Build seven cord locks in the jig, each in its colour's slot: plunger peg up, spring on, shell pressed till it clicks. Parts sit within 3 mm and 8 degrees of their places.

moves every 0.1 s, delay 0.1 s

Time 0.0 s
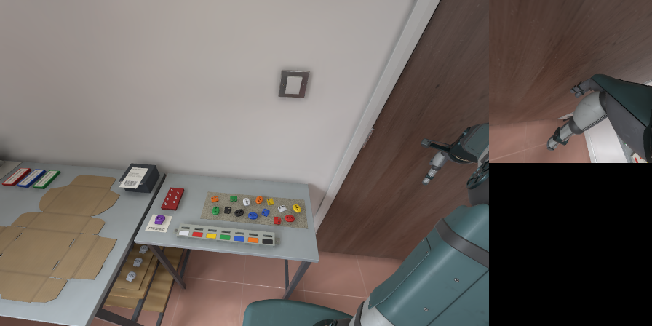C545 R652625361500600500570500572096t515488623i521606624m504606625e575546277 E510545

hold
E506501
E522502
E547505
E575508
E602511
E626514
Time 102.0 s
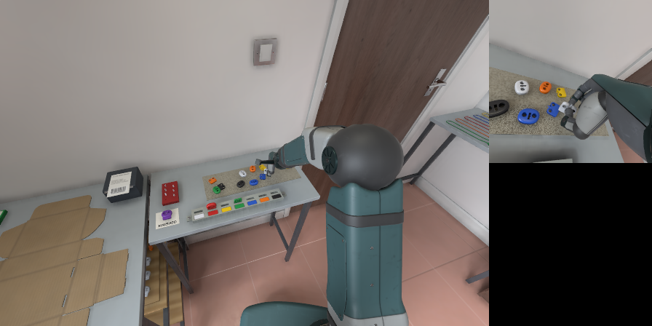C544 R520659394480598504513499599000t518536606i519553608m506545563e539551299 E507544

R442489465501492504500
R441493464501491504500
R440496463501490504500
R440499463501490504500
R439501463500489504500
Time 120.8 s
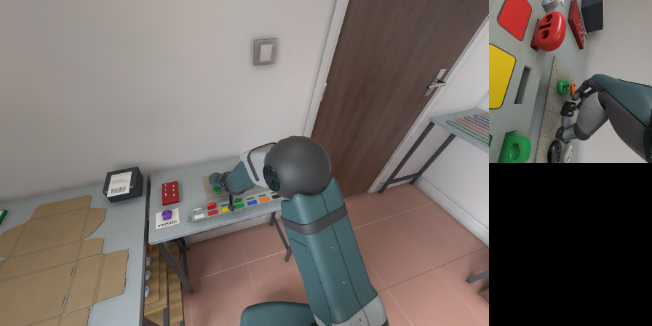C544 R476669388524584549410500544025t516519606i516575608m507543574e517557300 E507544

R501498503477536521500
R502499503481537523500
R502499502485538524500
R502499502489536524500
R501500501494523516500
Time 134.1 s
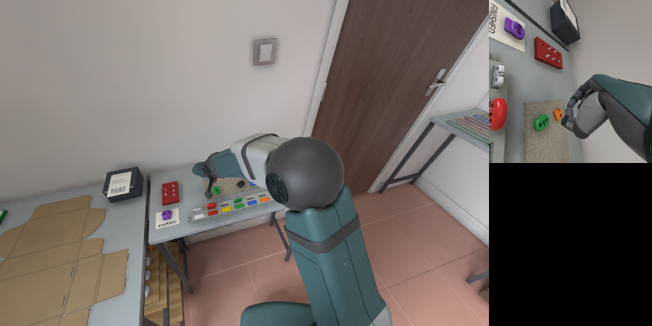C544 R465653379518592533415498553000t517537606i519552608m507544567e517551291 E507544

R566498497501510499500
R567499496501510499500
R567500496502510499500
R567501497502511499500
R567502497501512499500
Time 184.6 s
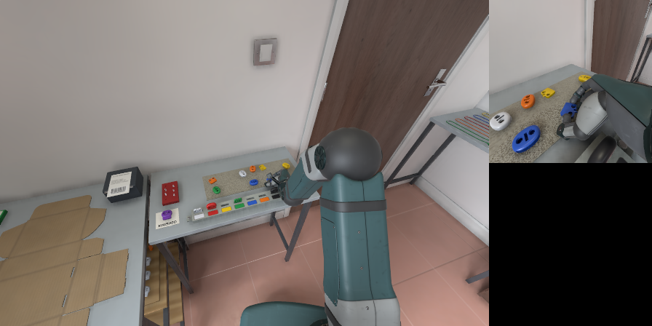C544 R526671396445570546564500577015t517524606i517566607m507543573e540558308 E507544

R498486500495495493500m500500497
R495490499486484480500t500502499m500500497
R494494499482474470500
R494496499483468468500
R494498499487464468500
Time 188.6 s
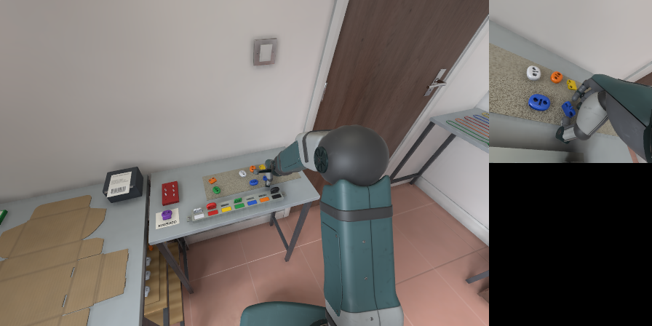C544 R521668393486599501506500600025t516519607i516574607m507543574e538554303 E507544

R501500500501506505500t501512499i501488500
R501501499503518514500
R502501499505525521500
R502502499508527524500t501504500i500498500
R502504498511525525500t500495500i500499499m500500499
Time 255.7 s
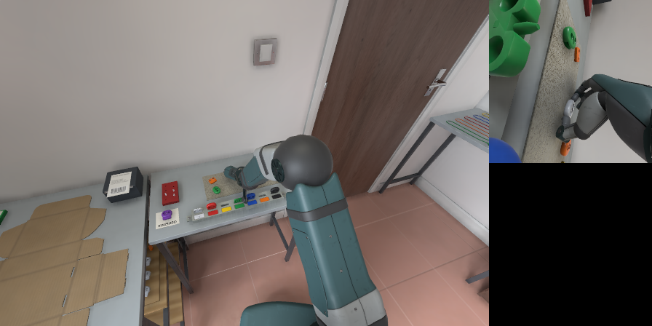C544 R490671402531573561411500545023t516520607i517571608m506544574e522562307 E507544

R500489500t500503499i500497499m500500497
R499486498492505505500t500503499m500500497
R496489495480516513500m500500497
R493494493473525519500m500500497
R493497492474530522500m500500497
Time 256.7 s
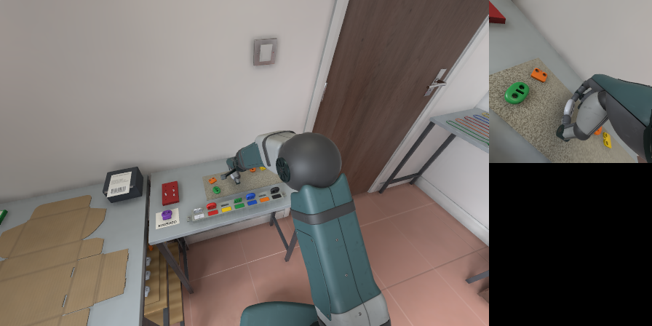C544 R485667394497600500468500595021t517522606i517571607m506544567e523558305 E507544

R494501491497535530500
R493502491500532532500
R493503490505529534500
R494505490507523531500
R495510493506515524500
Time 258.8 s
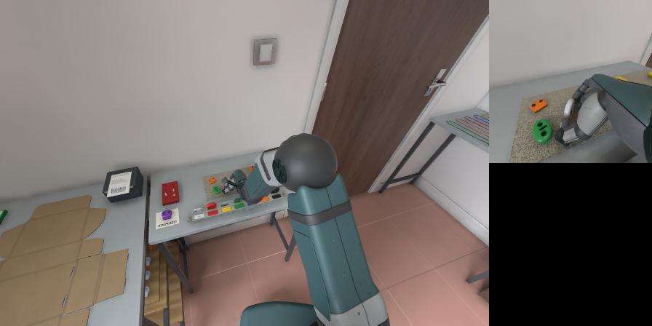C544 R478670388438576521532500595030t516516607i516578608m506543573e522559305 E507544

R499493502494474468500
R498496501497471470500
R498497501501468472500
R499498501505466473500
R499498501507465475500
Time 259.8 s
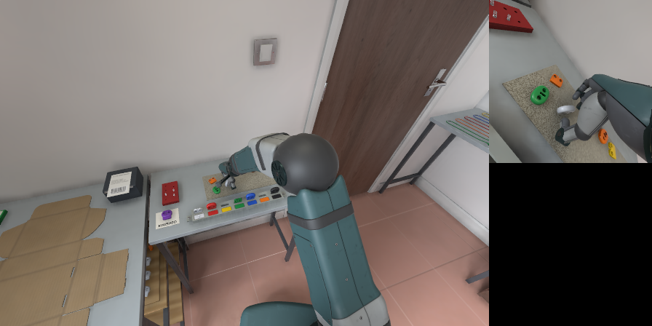C544 R479667388506600504451500587029t516516607i516578608m506543574e521557302 E507544

hold
R500500499506487492500t501512499i501489500
R499500498513473484500
R498501498517468481500t501511499i501489500
R498501498520469481500t500499499i500500499m500500499
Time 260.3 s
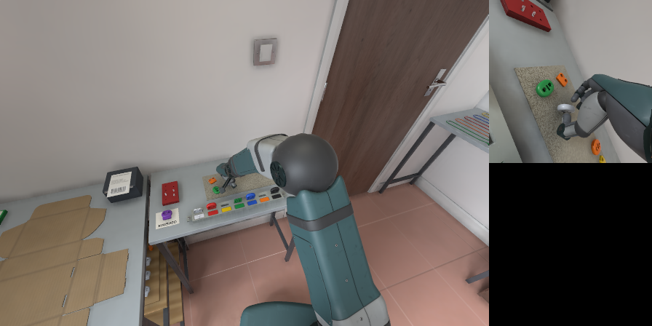C544 R480667388518597519431499572015t517526606i517569608m506543574e520557301 E507544

R499503497524471482500t500496500i501497500m499500500
R499504497525475485500t500497501i500499500
R500503498517486491500t500497500i501495499m500500499
Rt500504500i500498500m500500501
R500500500501499499500t500501500i500499500
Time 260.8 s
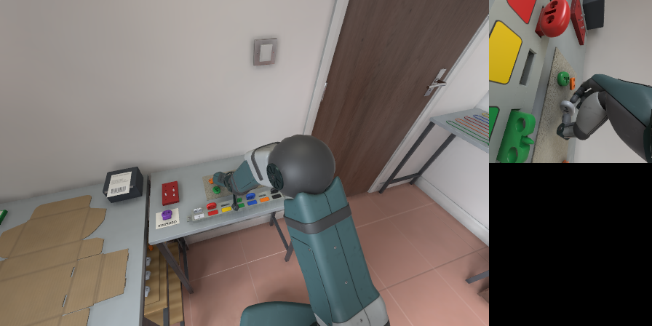C544 R479668389525577559408500539015t517524606i518565607m506543573e519556300 E507544

Rt500503500i500499500m500500499
Rt501503500i499500500m500501500
Rt500501499i500498499m500500499
Rt500505500i500496500m500500501
hold
Ri500496501
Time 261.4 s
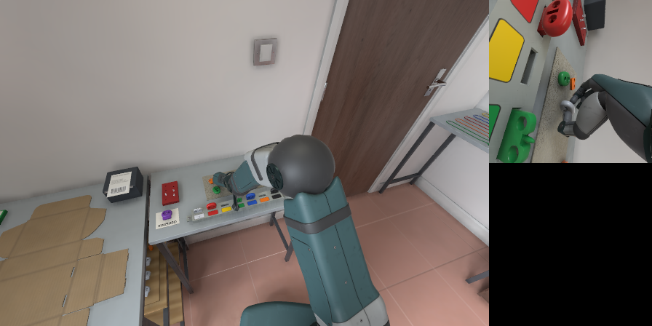C544 R479668389525576559408500539007t517530606i518562607m506543574e519556300 E507544

Rt500503500i500495500
Ri501495500
Rt501503500i501495500
Ri500497500
Rt500500499i500499499m500500499
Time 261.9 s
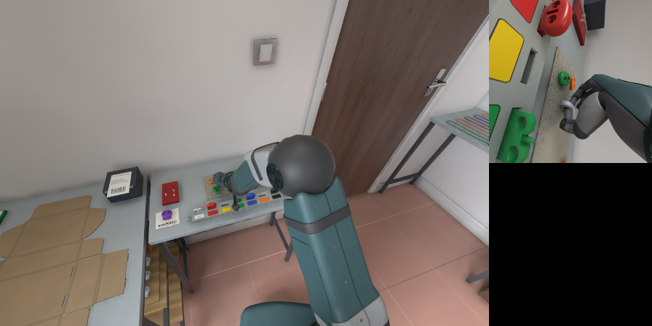C544 R479668389525577559408500539002t518533607i519557609m506543574e519556300 E507544

Rm500500498
R500500500498502501500t500501499i501497499m500500497
R500500501489509506500t500502499m500500497
R501500502480518511500
R501500501477524514500i500498499m500500498
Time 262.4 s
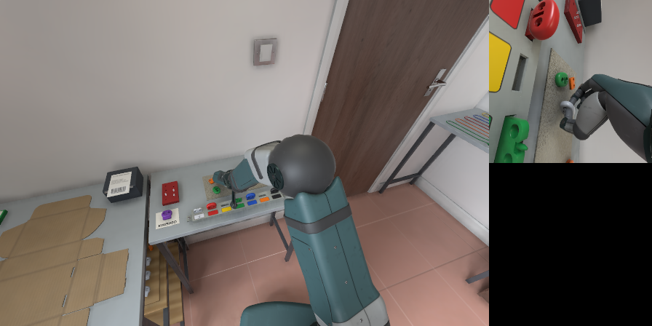C544 R479668389525584549412499547001t517533606i519557608m506543571e519556300 E507544

R501501501479526516500t500501500
R501501501483528518500
R501500500486530519500
R501500500488530520500
R501500500490530520500
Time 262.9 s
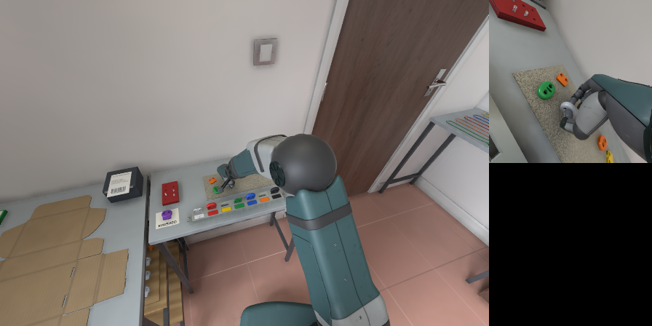C544 R479669387505600505451498587001t517533607i519557608m506543569e520557302 E507544

R502501500491530520500
R502501500492530521500
R501501500495529523500
R501501499498528524500
R501501499501526526500
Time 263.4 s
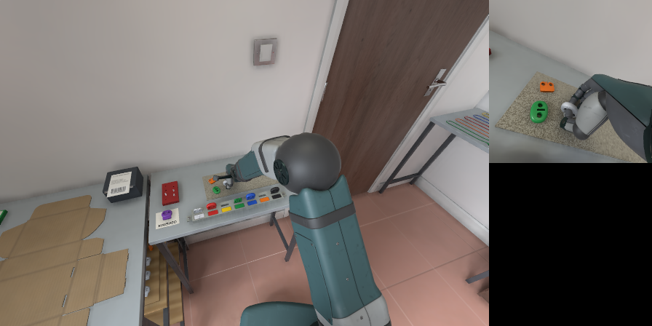C544 R478669387470595500498500600001t517533607i519557608m506543569e522557302 E507544

R501500499504523526500
R501500500503514517500
R501500500
hold
hold
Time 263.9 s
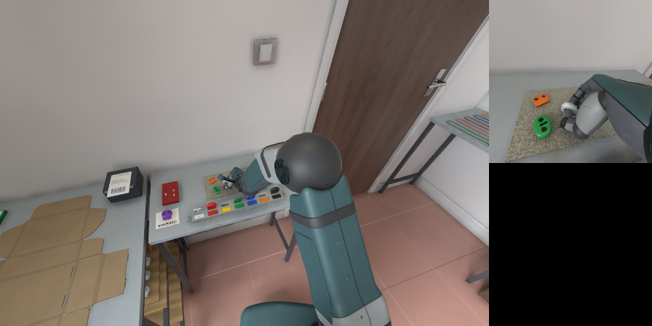C544 R477669387445582514525500597001t518533607i519557608m506543569e522557303 E507544

R500501500503506509500
R500501500505510516500
R501501499504508513500
hold
hold
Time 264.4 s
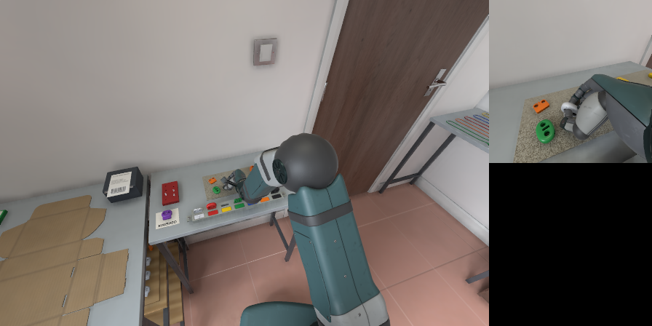C544 R477669388435572524535500594001t518533607i519557608m506543569e522558304 E507544

hold
Rt501503498i501495497m500500499
Rt501504498i501494497m500500497
R500496500t500505498
R499490499i501494497m500500497
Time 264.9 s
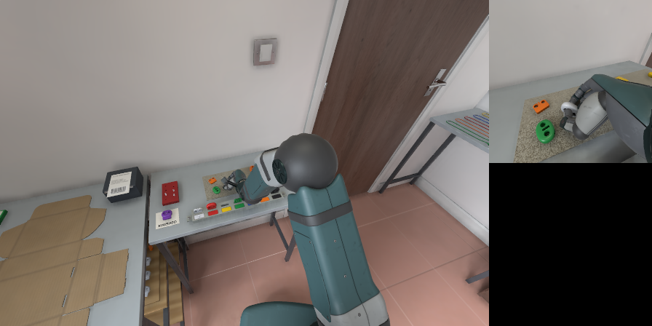C544 R477668388435572524535500594001t518534606i519556608m506543567e522558304 E507544

R496481495500498498500m500500497
R492476488499495496500
R483476475498491493500
R475479463498486489500m500501499
R470484456499482487500
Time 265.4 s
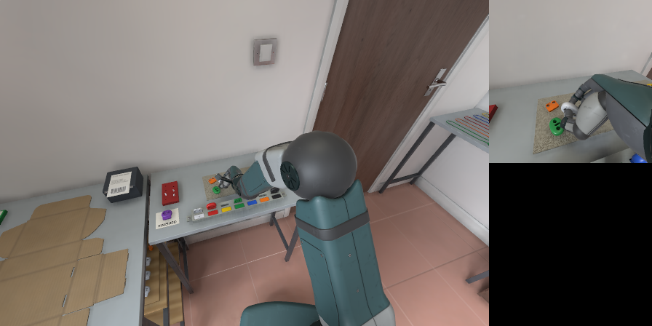C544 R471658378440579515522499598001t517534607i519556608m506544564e523549292 E507544

R467490453499479486500
R467496453500478486500
R469500457501479487500
R476504467501484490500
R483507478500489494500
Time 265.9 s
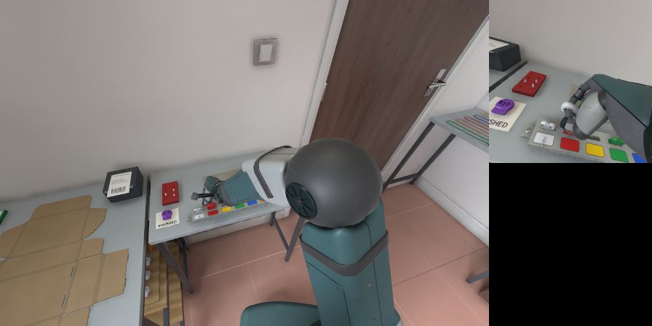C544 R458656357457590498489496599002t517534607i519556608m506544563e521545283 E507544

R490506488500494497500
R496504495
hold
hold
hold
R500497500
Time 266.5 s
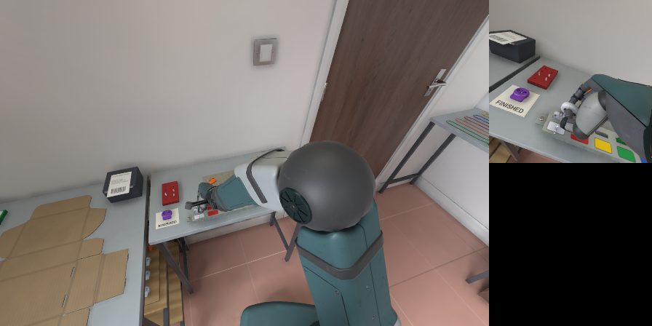C544 R455658352461592495481497598002t517534607i519556608m506544563e519545282 E507544

R501494502
R506492512501500498500
R513492524502500495500
R521496538503500493500
R526501547504499491500
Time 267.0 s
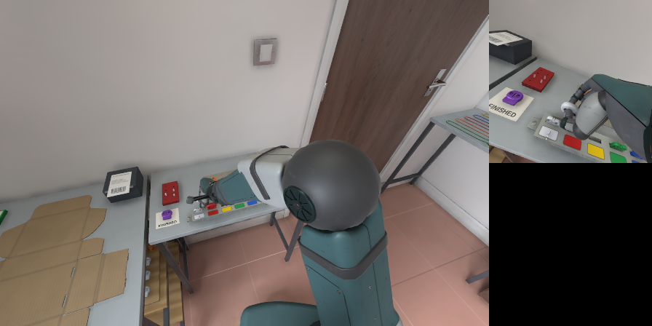C544 R458655357464593497481496598002t517534607i519556608m506544563e521545282 E507544

R529508552504498490500
R529514552504498490500
R526522544504497491500
R520527532503497493500
R512526518
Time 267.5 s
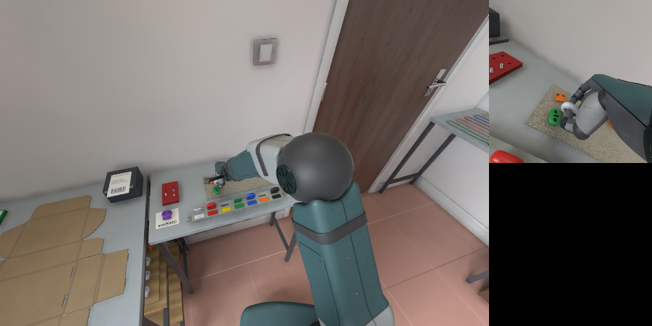C544 R471661382480598502477493597002t517534607i519556608m506544563e521552296 E507544

R506521508502500499500
R503512502
hold
hold
R500500500
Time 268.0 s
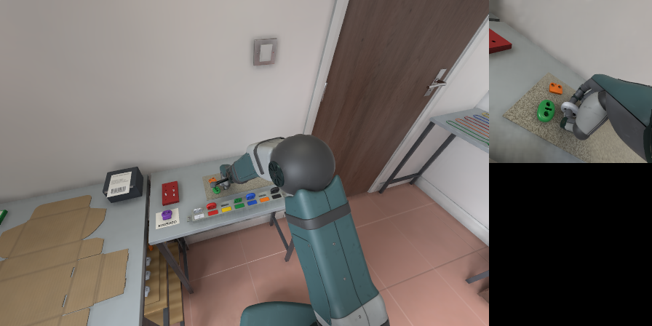C544 R475670387483598504476492597002t517534607i519556608m506544563e520558302 E507544

Rt501504498i501495497m500501499
Rt500501499i500498499m500500499
Rt500499500i500501500m500499500
Rt500496500i500503500m500499501
Rt500494500i500505500
Rt499492500i499509499m500500505
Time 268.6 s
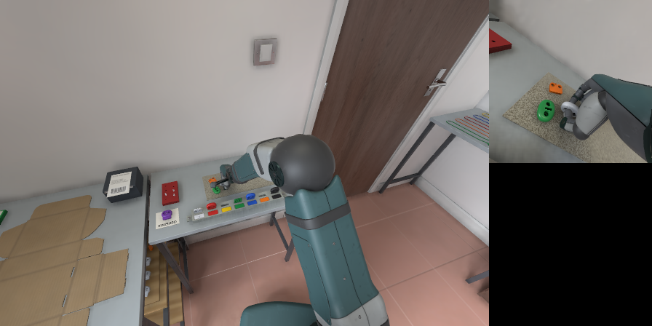C544 R475670387483598504476492597003t518532607i518558608m506544563e520558302 E507544

Rt500497500i499507500m500500506
Rt500501500i499504500m500500506
Rt500502500m500500506
Rm500500505
hold
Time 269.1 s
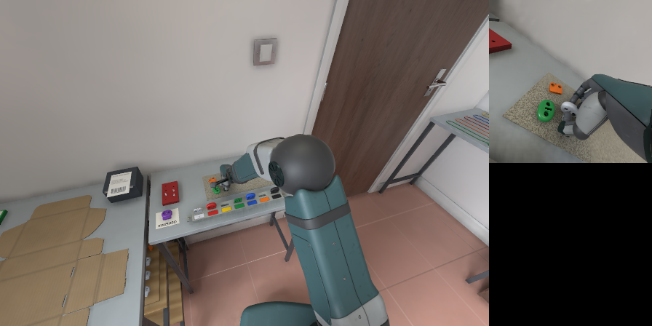C544 R475670387483598504476492597012t517528607i517566608m506544572e520558302 E507544

hold
hold
R500489500t500499500i500501500m500500501
R499478498500499499500m500500502
R496476489500494496500m500500501
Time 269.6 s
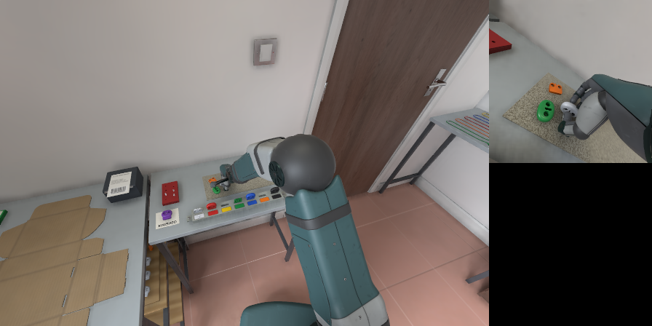C544 R475667387483598504475492597012t517528607i517567608m506544574e521555300 E507544

R491482479501488492500
R485487466503479488500
R481492455505472484500
R478495448508468483500
R476499446509467484500
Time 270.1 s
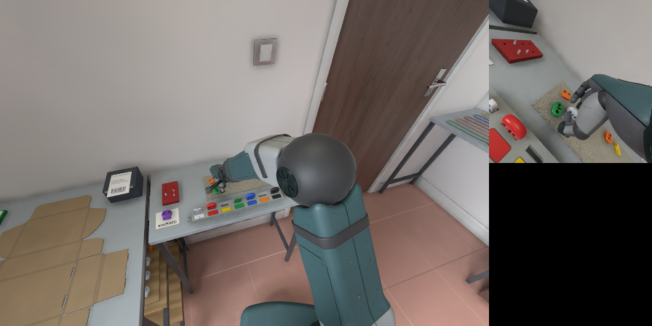C544 R470659374499600506448494585013t517527607i517567608m506543575e521549291 E507544

R476502446511467486500
R477505447511468487500
R480510455510474491500
R484513466508481494500
R491510481504490497500
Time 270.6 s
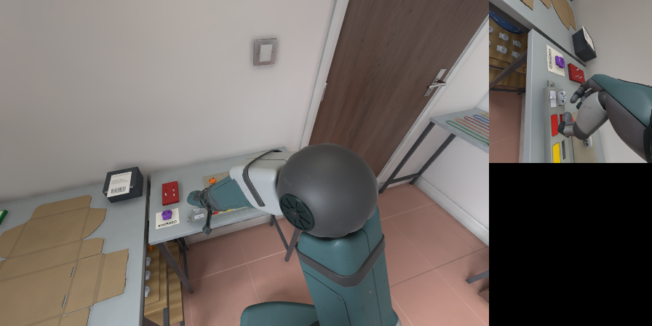C544 R459662347513594532408499540013t517527607i517567608m506543575e517544279 E507544

R496504492
hold
R499500499500500500500
hold
R499501500500499500500t500501500i500499500
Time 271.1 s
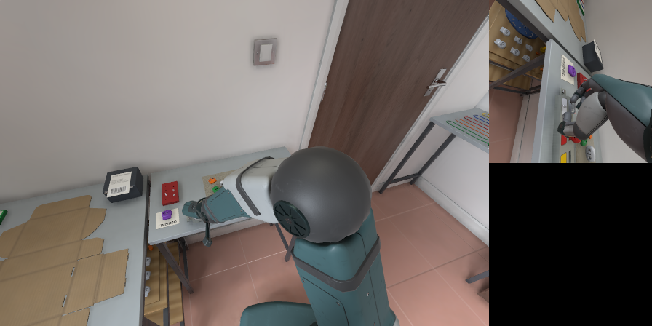C544 R458663344513593535406500535013t517527607i517567608m506543575e517545279 E507544

R496505504503497499500t500503499i500497499m500500499
R493509508505495499500t500501500i500499500
R495511507504496499500t500502499i500498499
R498509503t500499500i500499500
R500506500t500501499i500498499
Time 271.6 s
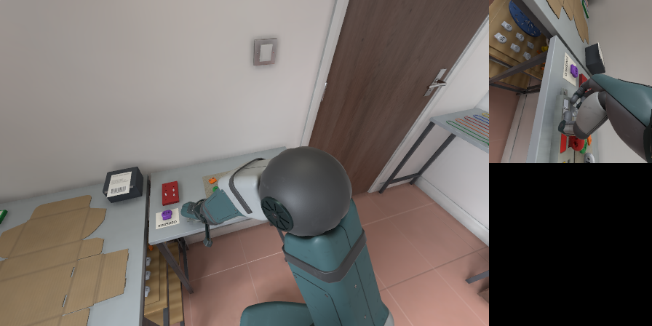C544 R456667346513591541405500530010t517529606i517565608m506543574e514547281 E507544

Rt501503499i501496498m500500497
Rt501504499i501495498
Rt500500501i500501501m500500501
Rt500503501i500497502
hold
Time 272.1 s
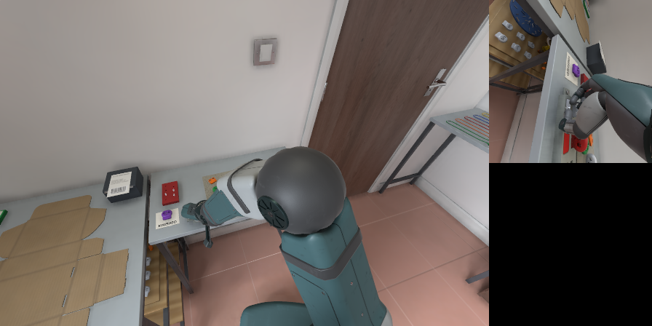C544 R455668346512591541405500530006t518531606i518562607m506543572e513548282 E507544

Rt500504500i500496500
Rt500503500i501495500
Rt500503500i501495500
hold
Rt500502500i500495500
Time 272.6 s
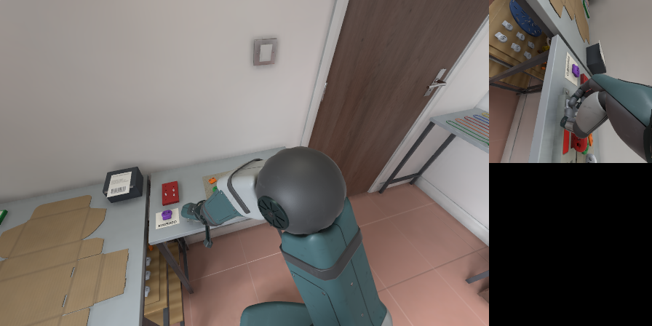C544 R455668346512591541405500530000t518536606i519556608m506543574e513548282 E507544

Rt500502500i500496500
Rt500502500
Rt500499499i500500499
R500500500t500500498i500498498m500500497
R500496500
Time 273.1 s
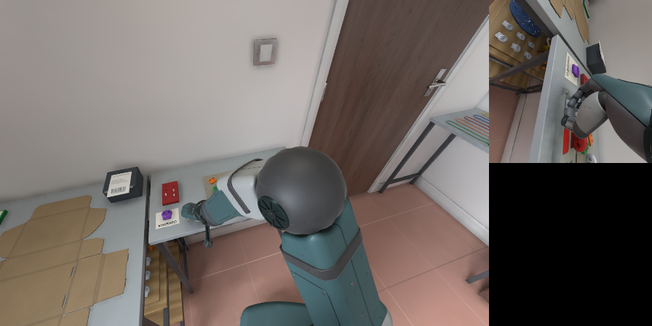C544 R455668346512591541405500530000t518537606i519553607m506543573e513548282 E507544

R500491500t500502500i500498500m500500497
R501492500m500500497
Rt500501500
Rt500501500i500499500
Rm500500499
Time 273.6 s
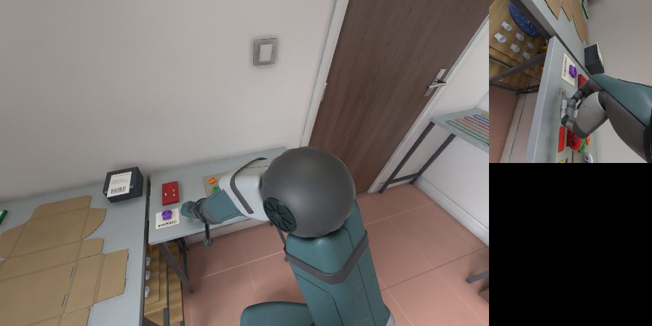C544 R455665346512591541405500530000t518538606i519550607m507544568e515546281 E507544

Rt500502499i500498499
Rm500500499
hold
Rt500499500i499503500m500500501
Rt500494502i499510501m500501503
Rt500492502i498513501m500501504
Rt500493501
Rm500500502
Rm500500502
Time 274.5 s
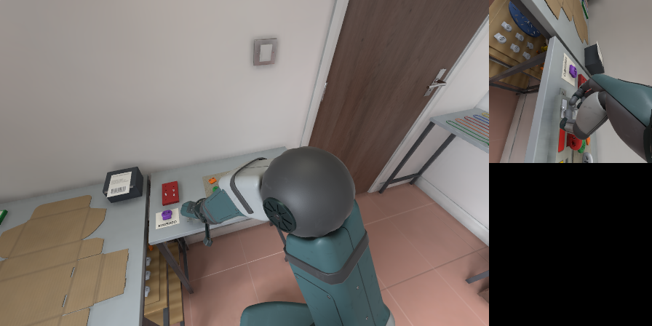C544 R455665346512591541405500530006t517532607i518562608m507544572e514546281 E507544

hold
hold
Rm500499501
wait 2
R500505498496504501500t500501500i500499500
R500509497493507502500
R499507498495505502500
hold
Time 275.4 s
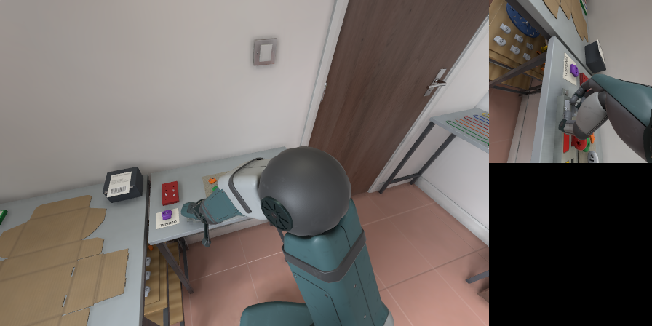C544 R456668346513593535406500534007t518531607i518563608m507543574e514547282 E507544

hold
hold
Rt500504500i501495500
hold
Ri501495500
Rt500503499i500495500
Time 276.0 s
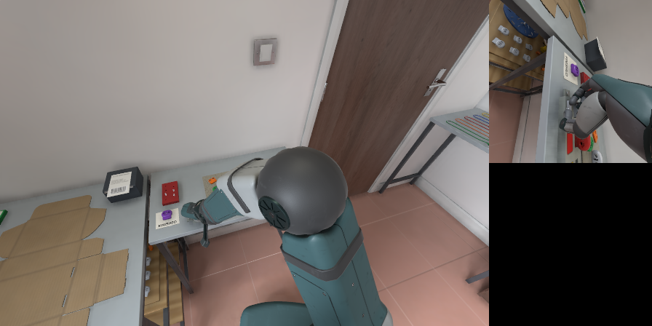C544 R455668345513593534407500536003t518533607i518560608m507543574e513547282 E507544

Ri500495500
Rt500502500i500495500
Rt500497500i500497500
Rt500500499i500498499m500500499
Rt500502499i500498499m500500497
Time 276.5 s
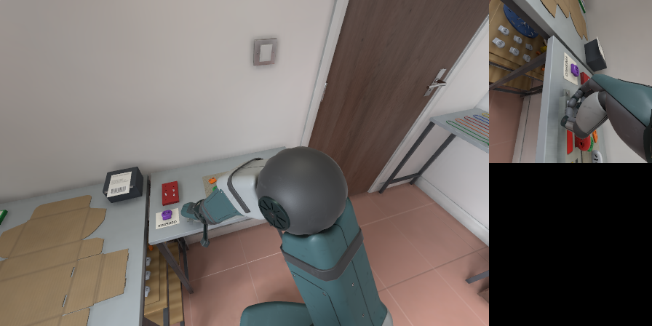C544 R455668345513593534407500536000t518536606i519553608m507543574e513547282 E507544

hold
Ri500498499m500500497
Rm500500497
Rt500503499m500500497
R500499501m500500497
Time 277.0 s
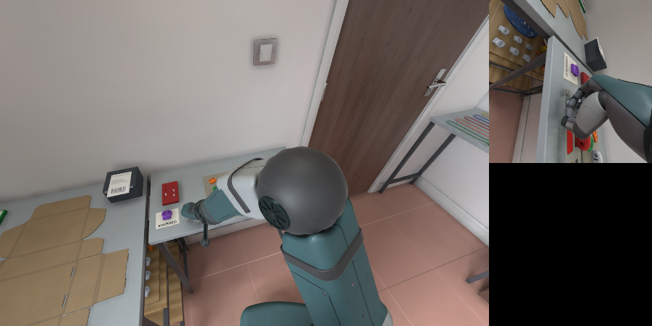C544 R455668345513593534407500536000t517536606i519552607m507543570e513547282 E507544

R500495502
R499491503500501500500m500501498
R499492503i500498499
hold
Ri500498500
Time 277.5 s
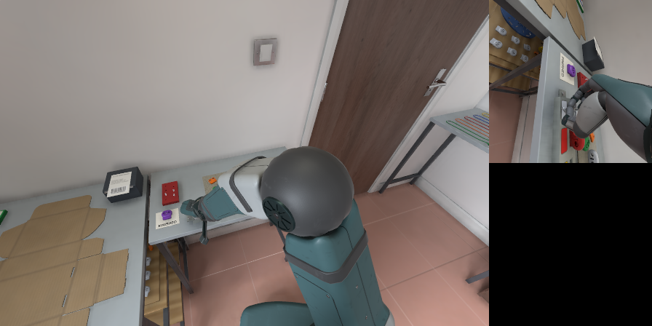C544 R455665346513593534407500536000t517538606i519551607m507544567e514546281 E507544

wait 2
Rt501500500i500502500m500500502
Rt500496501i499508500m499501503
Rt500493501i498511501m499499507
Ri499510501
Rt500496500m500499504
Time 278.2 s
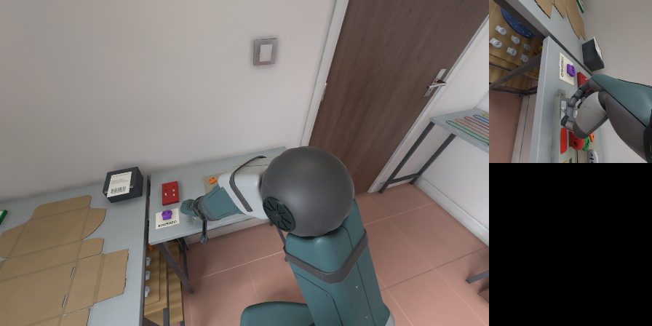C544 R455665346513593534407500536000t518535606i519557607m506545570e514547281 E507544

Rm500500502
hold
R501501500501499500500
R501505500505494498500
R501509499509490496500
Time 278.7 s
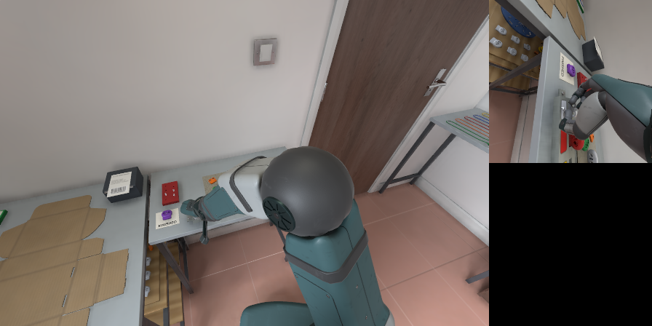C544 R455666347513592537406500533006t518532606i518563608m506543574e514547281 E507544

R500507500508492497500
R500503500
hold
hold
Rt500505500i500495500
R500500500500500500500
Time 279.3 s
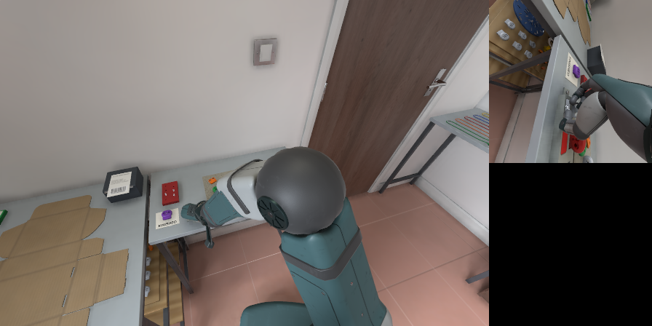C544 R455668347512589544404500526006t518532606i518563608m506543574e513548282 E507544

Ri500495500
Ri501495500
Ri501495500
Rt500496500i501495500
Ri500495500
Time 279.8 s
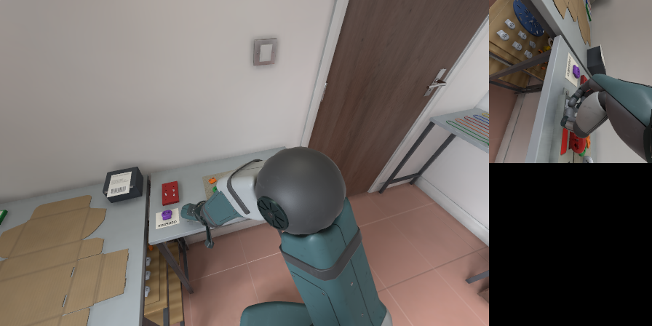C544 R455668347512589544404500526000t518537606i519555608m506543574e513548282 E507544

Rt500501499i500498499m500500499
Rt500504499m500500497
Ri500499499
R498500500496504501500t500503499m500500497
R494500499489510504500m500500497
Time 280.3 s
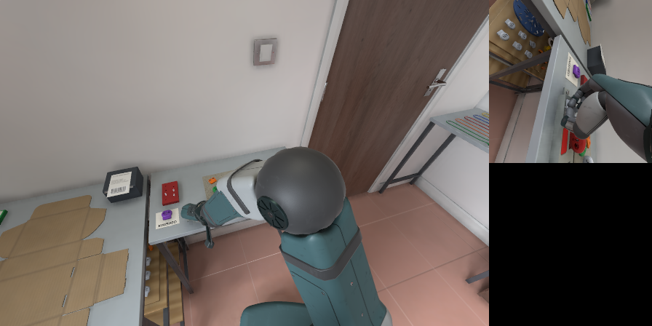C544 R455668347512590542404500528000t517537606i519552607m506544571e513548282 E507544

R492501499484518507500i500498499m500500497
R491501499480524510500m500500497
R494501500484521509500t501503499m500500497
R497501500492511504500
hold
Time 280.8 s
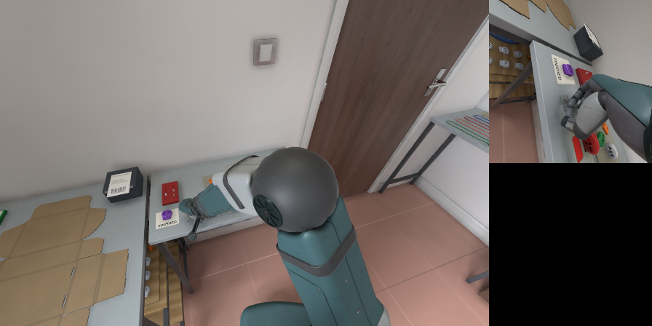C544 R451668345509599514417500556000t517536606i519552607m506544567e512549283 E507544

hold
hold
R500495500
R500489500
R500490500
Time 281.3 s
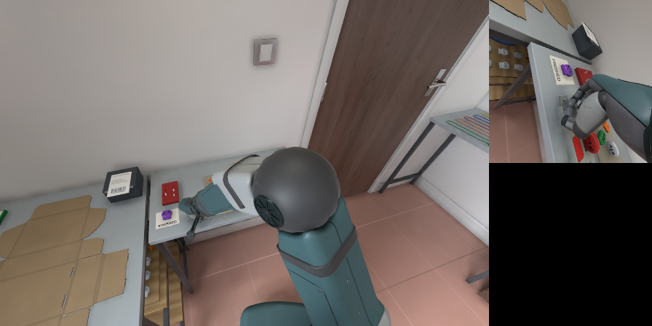C544 R451667345509599513418500557000t518538606i519551607m506544566e512548283 E507544

Ri500499500
hold
Rt500502500
Ri500498499
hold
R503500497502504506500t500500499i500501500m500500501
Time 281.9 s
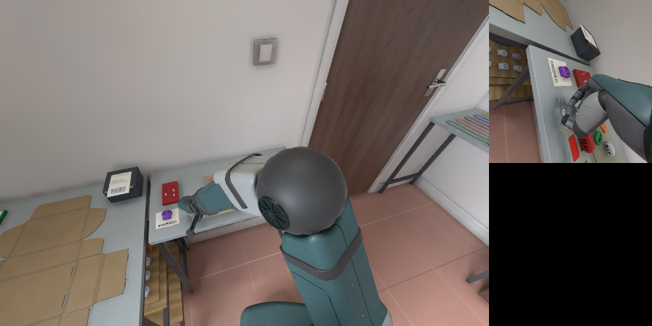C544 R451665345509599513418500557000t518539606i519551607m506544566e513547282 E507544

R508500493504509513500t500495502i499507501m500501503
R508499493504508513500t500492501i499512501m500500505
R504500496t500491501i499512501m500500503
Ri499508500m500500502
R500500500m500500504
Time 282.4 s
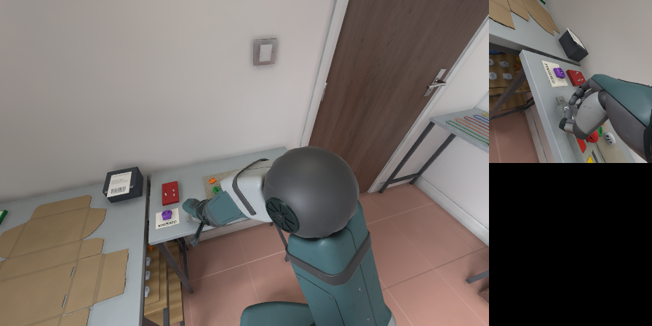C544 R453665343496598517424486564008t518530607i518564608m506544571e515546280 E507544

Rt500502500i500498500
R498502504499501499500t500503499i500497499m500500502
R496505509497502499500t500501500i500499500m500500501
R496507509497502499500t500501499i500499499
R498508505498501499500t500499500i500500501
